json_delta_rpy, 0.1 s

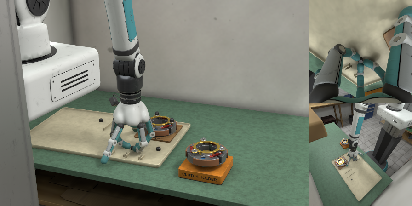R 534 86 4, 0 0 -100, 20 -98 0, 14, tips 0 -14 133, 111 -36 131, 9 13 133, -9 13 133, -113 -37 129. Base. Camera -559 -677 667, 79 49 -37, 52 -85 -2

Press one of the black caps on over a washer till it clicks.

{"arm": {"grip": 0.00, "thumb": {"thumb_x": 0.0, "thumb_y": 1.7, "thumb_z": 0.0}, "middle": {"middle_x": -0.9, "middle_y": -1.3, "middle_z": 0.0}, "ring": {"ring_x": 0.9, "ring_y": -1.3, "ring_z": 0.0}}}
